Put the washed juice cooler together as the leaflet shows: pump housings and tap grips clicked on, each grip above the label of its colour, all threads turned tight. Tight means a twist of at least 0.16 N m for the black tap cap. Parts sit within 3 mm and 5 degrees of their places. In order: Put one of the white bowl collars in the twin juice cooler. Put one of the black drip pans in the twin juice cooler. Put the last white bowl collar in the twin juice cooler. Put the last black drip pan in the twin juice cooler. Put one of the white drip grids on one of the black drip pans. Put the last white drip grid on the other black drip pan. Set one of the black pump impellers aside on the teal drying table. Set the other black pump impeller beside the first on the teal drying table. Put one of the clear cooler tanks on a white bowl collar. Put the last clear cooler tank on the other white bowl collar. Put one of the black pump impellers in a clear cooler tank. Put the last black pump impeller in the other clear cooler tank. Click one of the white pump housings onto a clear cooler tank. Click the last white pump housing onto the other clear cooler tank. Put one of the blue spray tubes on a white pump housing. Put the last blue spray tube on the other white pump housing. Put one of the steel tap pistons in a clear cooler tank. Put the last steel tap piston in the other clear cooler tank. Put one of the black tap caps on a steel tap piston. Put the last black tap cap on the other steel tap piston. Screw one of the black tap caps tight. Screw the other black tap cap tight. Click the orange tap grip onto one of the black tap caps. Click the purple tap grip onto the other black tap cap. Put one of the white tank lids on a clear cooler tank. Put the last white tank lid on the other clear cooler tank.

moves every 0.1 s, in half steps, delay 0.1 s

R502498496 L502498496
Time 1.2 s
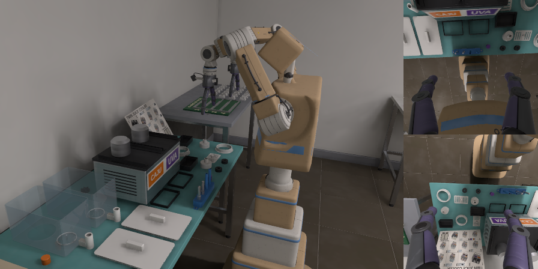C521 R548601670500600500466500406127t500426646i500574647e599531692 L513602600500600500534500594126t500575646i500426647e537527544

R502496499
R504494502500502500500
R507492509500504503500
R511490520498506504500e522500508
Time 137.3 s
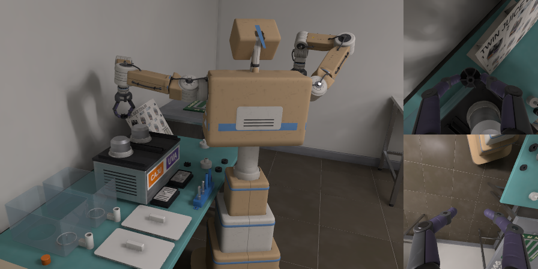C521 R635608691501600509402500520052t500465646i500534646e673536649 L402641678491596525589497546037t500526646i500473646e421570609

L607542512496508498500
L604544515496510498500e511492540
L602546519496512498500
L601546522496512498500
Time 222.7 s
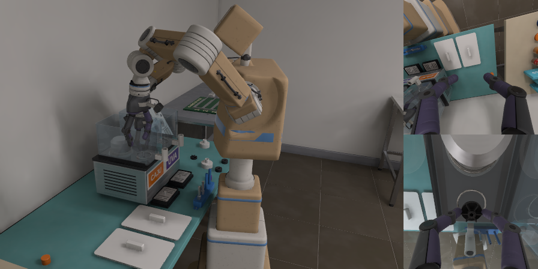C521 R440649594501600501534499594037t500475646i500528646e479555625 L456595486492600504450500413048t500533646i500468646e503521448

R502516503
R504518502
R502518503
R504518505
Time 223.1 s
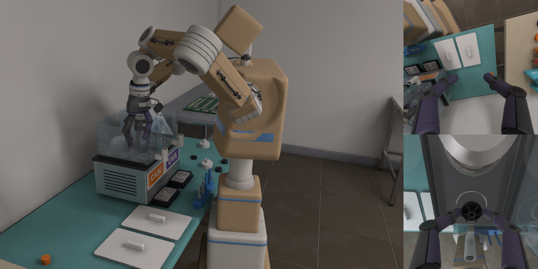C521 R440652594502600500534499594037t500475646i500528646e478558624 L456595486492600504450500413048t500533646i500468646e503521448

R505518503
R504518502498500501500
R501512502
R502504503
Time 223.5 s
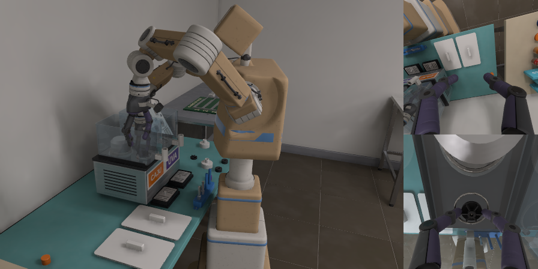C521 R440657594502600500534499594037t500475646i500528646e478561624 L456595486492600504450500413048t500533646i500468646e503521448

hold
hold
Rt500504500i500493499
Rt500501500i500498500
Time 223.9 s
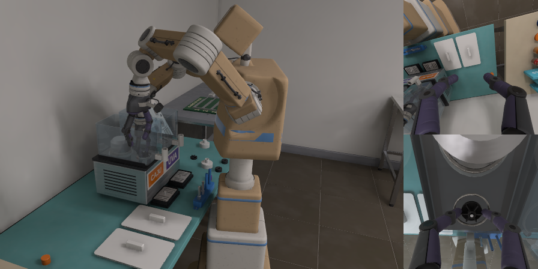C521 R440658594502600500534500594037t500475646i500528646e478561624 L456595486492600504450500413048t500533646i500468646e503521448

Rt500499500i500501500
Rt500497500i500503500
Rt500495500i500505500
Rt500490500i500507500
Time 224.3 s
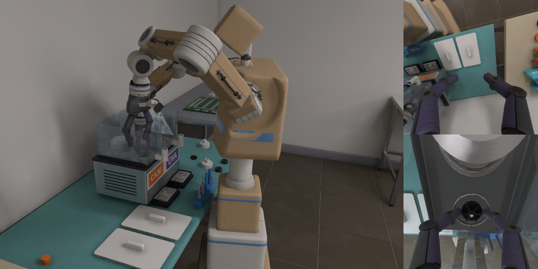C521 R440657594502600500534500594039t500474646i500529646e478561624 L456595486492600504450500413048t500533646i500468646e503521448

Rt500489500i500508500
Rt500488500i500509500
Rt500487501i500509501
Rt500487501i500510501
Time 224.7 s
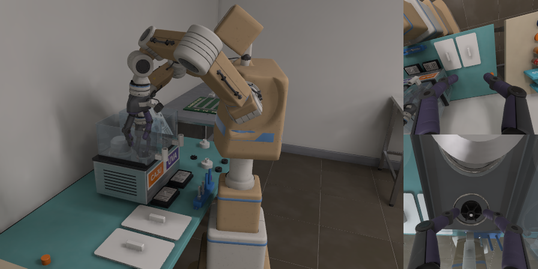C521 R440657594502600500534499594045t500470644i500532646e478561624 L456595486492600504450500413048t500533646i500468646e503521448

R503498500t500487502i500510501
R503486500t500486502i500511501
R503472500t500486502i500511501
R504466502t500496501i500504501
R504466502t500506500i500495500
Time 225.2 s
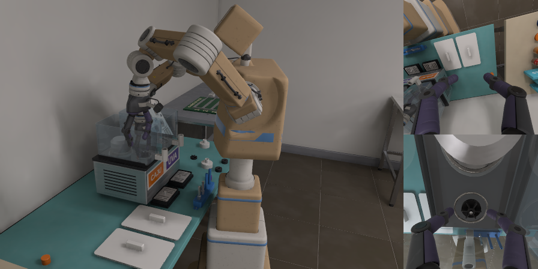C521 R440654594502600500534500594067t500457646i500541647e478559625 L456595486492600504450500413048t500533646i500468646e503521448

R504478502t500509500i500493500
Ri500494500
hold
Ri500498500
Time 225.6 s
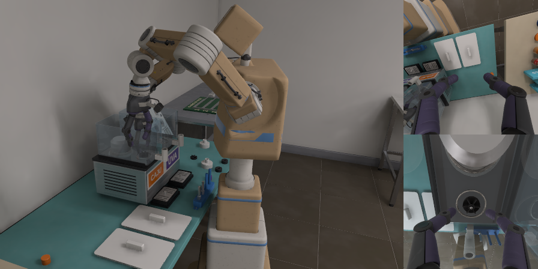C521 R440650594502600500534500594056t500464646i500536647e478556625 L456595486492600504450500413048t500533646i500468646e503521448

R504492502
R504468502
R502440503
R502420503
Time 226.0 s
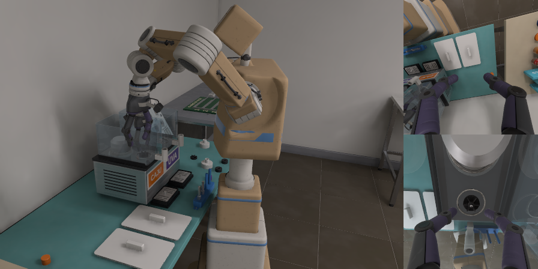C521 R439646594502600500534500594053t500465646i500534647e479554626 L456595486492600504450500413048t500533646i500468646e503521448

R505412503
R504408502
R505410503
R519410511
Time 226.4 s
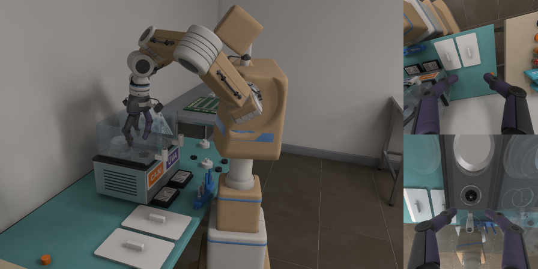C521 R440627594501600500534500594053t500465646i500534647e482543626 L456595486492600504450500413048t500533646i500468646e503521448

R535418521
R560438540
R581458553e530456583
R589478564500502500500e538460593
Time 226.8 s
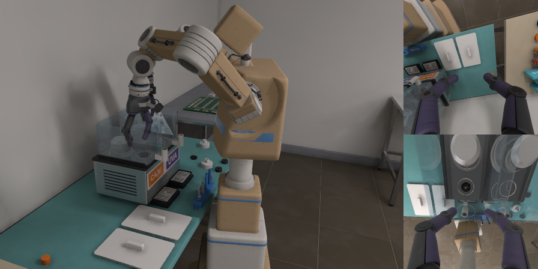C521 R448612599501600500534500594053t500465646i500534647e487531634 L456595486492600504450500413048t500533646i500468646e503521448

R589492570e540470589
R586504572e538488587
R581516576e537502588 L503498500
R576526580
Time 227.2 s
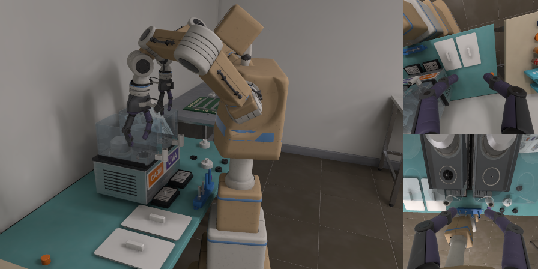C521 R466611614500600499534500594053t500465646i500534647e496525655 L456595486492600504450500413048t500533646i500468646e503521448

R572534584500502497500
R564544584
R557550585
R550554583502500499500
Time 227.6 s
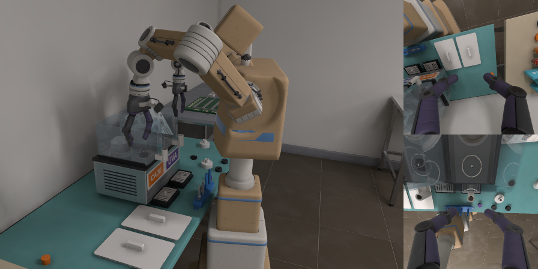C521 R480620631501600499535501594053t500465646i500534647e504529674 L456595486492600504450500413048t500533646i500468646e503521448

R543558580
R537562578
R531566578501500502500
R529570579
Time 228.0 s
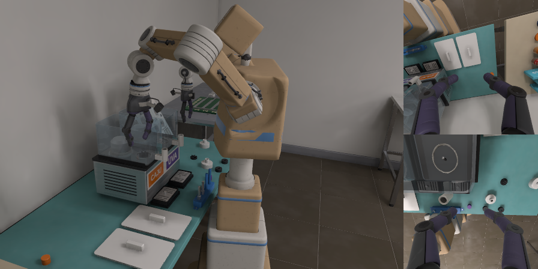C521 R488633649501600499535500594053t500465646i500534647e513541689 L456595487492600504450500413048t500533646i500468646e503521448

R525572577
R519574575501502502500
R517576573e549568530
R513576571e543566522
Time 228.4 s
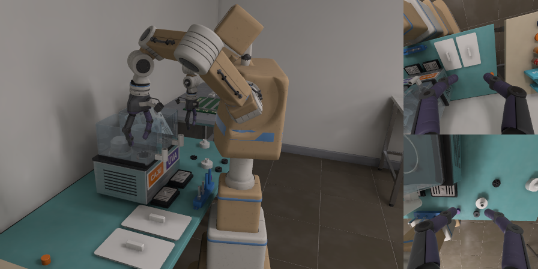C521 R493649665501600499536501593053t500465646i500534647e525555699 L456595487492600504450500413048t500533646i500468646e503521448

R512578570e538556516
R511580568e530550509 Le497504502
R509580567e520542502
R505582565
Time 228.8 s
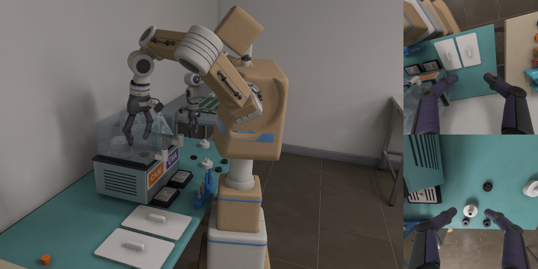C521 R496667680501600499536500593053t500465646i500534647e534568703 L456595487492600504450500413048t500533646i500468646e503522448

R504586563
R502588557
R503586549
R500576536
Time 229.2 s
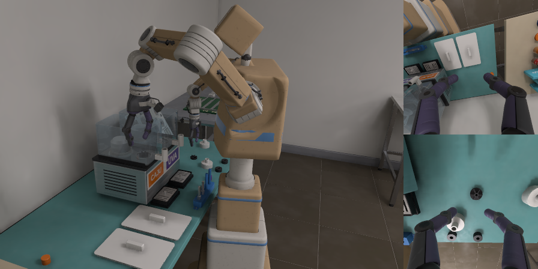C521 R497687694502600499536500593053t500465646i500534647e532574702 L456595487492600504450500413048t500533646i500468646e503521448

R499558518
R498532507
hold
hold
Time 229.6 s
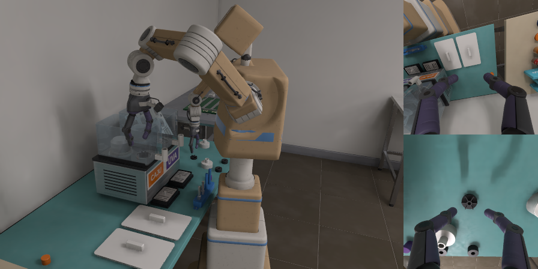C521 R497697698501600500536500593053t500465646i500534647e527581700 L456595487492600504450500413048t500533646i500468646e503521448

hold
hold
hold
R499498496
R498496494
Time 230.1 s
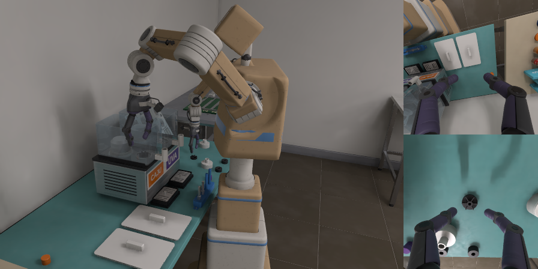C521 R497697698500600500536500593053t500465646i500534647e527581700 L456595487492600504450500413048t500533646i500468646e503521448

R499496496
hold
hold
R502514499
R502532499500498500500
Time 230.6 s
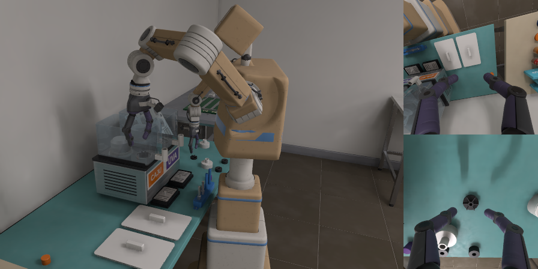C521 R496697697500600500536500593053t500465646i500534647e527581699 L456595487492600504450500413048t500533646i500468646e503521448

R503538498
R503536498
R502534499
R502530499
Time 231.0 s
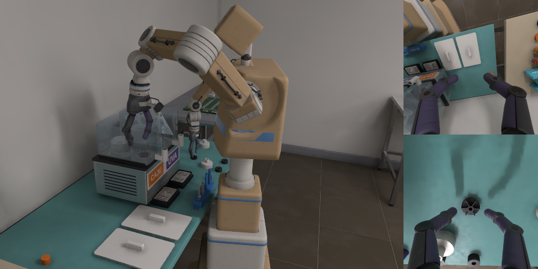C521 R496705697501600499535500594053t500465646i500534647e523586697 L456595487492600504450500413048t500533646i500468646e503521448

R502516499
hold
hold
Rt500506499i500495500
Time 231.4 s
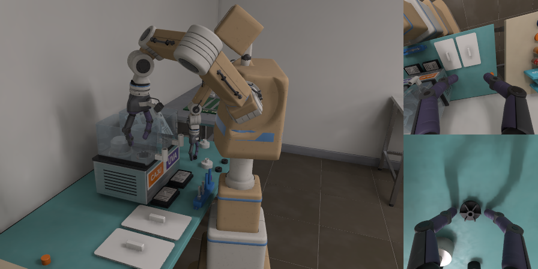C521 R496710697500600500535500594053t500465646i500534647e522589695 L456595487492600504450500413048t500533646i500468646e503521448

Rt500506500
hold
Rt500505500i500495500
Rt500505500i500495500
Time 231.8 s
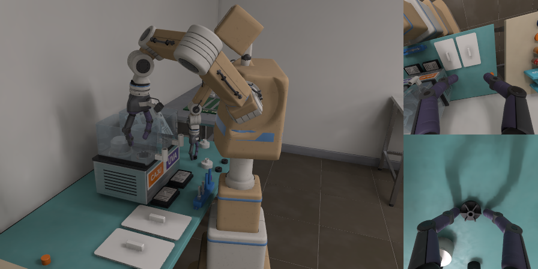C521 R496710697500600500535500594044t500471646i500531646e522589695 L456595487492600504450500413048t500533646i500468646e503521448

Rt500506500i500495500
Rt500505500i500495500
Rt500503499i500497499
R502500499t500505498i500491498
Rt500505498
Rt500506498i500491498
hold
